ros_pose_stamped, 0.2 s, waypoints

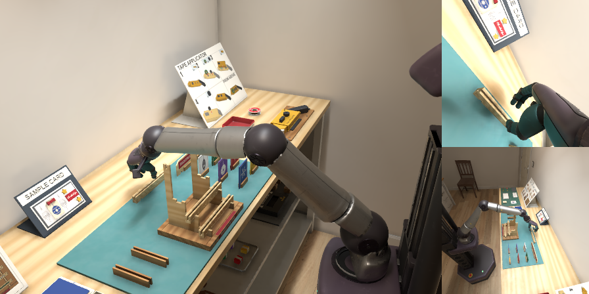R 732 -161 72, -8 -46 -89, 98 -18 0, 31, tips 15 24 124, 24 70 126, 6 70 125, -10 40 66, -21 39 60. Base. Camera 160 902 796, 25 -84 -47, -96 -27 -2
pose: {position: {x: 0.7316, y: -0.1610, z: 0.0716}, orientation: {x: 0.747, y: 0.621, z: -0.184, w: 0.154}}
gripper: {position: 0.0314}
thumb: {thumb_x: 0.0151, thumb_y: 0.0236, thumb_z: 0.1240}
index: {index_x: 0.0237, index_y: 0.0700, index_z: 0.1255}
middle: {middle_x: 0.0064, middle_y: 0.0701, middle_z: 0.1251}
ring: {ring_x: -0.0101, ring_y: 0.0402, ring_z: 0.0662}
little: {little_x: -0.0214, little_y: 0.0386, little_z: 0.0600}
base: {forward: 0.0000, left: 0.0000, turn_left: 0.000}

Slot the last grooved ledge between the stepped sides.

pose: {position: {x: 0.7272, y: -0.1848, z: 0.0800}, orientation: {x: 0.733, y: 0.609, z: -0.232, w: 0.193}}
gripper: {position: 0.0319}
thumb: {thumb_x: 0.0151, thumb_y: 0.0232, thumb_z: 0.1240}
index: {index_x: 0.0236, index_y: 0.0701, index_z: 0.1255}
middle: {middle_x: 0.0064, middle_y: 0.0702, middle_z: 0.1251}
little: {little_x: -0.0212, little_y: 0.0386, little_z: 0.0600}
